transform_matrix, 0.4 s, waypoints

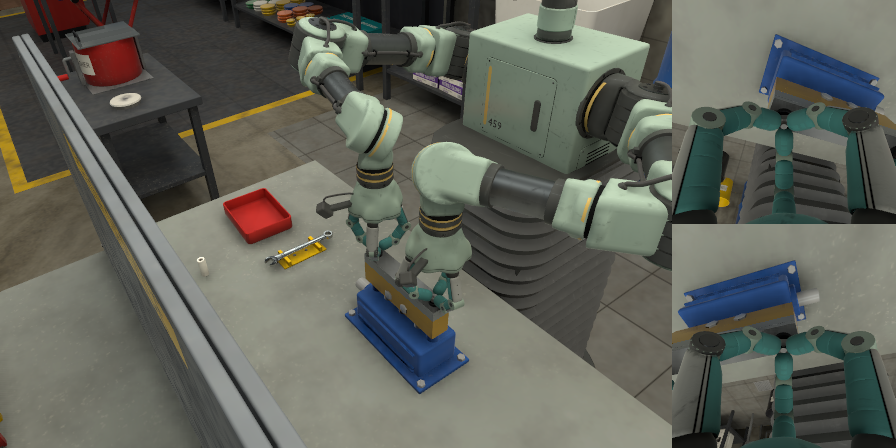R 468 33 164, 0 0 -100, -70 -71 0, 8, tips 0 -12 132, 10 5 132, -11 6 132. L 468 186 163, 0 -1 -100, 77 -64 0, 8, tips 0 12 132, 11 -6 132, -10 -6 132. Base. Camera 893 621 777, -40 -69 -60, -83 55 -7
right matrix: 0.714 -0.701 0.004 0.468 -0.701 -0.714 -0.002 0.033 0.004 -0.002 -1.000 0.164; gripper: 0.008; thumb: 0.000 -0.012 0.132; index: 0.010 0.005 0.132; middle: -0.011 0.006 0.132
left matrix: 0.637 0.771 0.000 0.468 0.771 -0.637 -0.007 0.186 -0.005 0.005 -1.000 0.163; gripper: 0.008; thumb: 0.000 0.012 0.132; index: 0.011 -0.006 0.132; middle: -0.010 -0.006 0.132
base: 0.000 0.000 0.000

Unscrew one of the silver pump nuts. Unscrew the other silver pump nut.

right matrix: 0.961 0.278 0.002 0.468 0.278 -0.961 0.001 0.033 0.002 0.000 -1.000 0.164; gripper: 0.000; thumb: 0.000 -0.009 0.130; index: 0.006 0.004 0.130; middle: -0.006 0.003 0.129
left matrix: -0.366 0.931 0.005 0.467 0.931 0.366 -0.005 0.186 -0.006 0.003 -1.000 0.163; gripper: 0.000; thumb: 0.000 0.009 0.130; index: 0.006 -0.004 0.129; middle: -0.006 -0.004 0.130
